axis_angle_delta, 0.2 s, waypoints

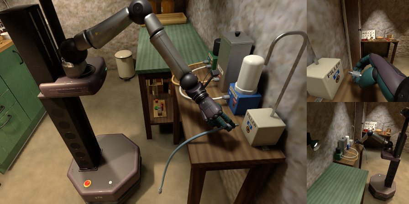R 698 -315 884, 66 -31 -68, -13 -95 30, 14, tips 14 29 124, 24 57 125, 5 60 125, -10 43 56, -22 42 51. Base. Camera 434 -797 1402, -3 78 -62, 100 -2 -7

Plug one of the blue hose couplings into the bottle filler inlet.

position: 1.4 0.2 -1.9; rotation: 0.79 0.56 0.26 13.2; gripper: 0.0; thumb: 0.5 3.1 -1.3; index: -0.4 -1.6 -0.7; middle: 0.0 -1.5 -0.8; ring: 0.0 0.0 0.0; little: 0.1 -0.1 0.1
base: 0.0 0.0 0.0
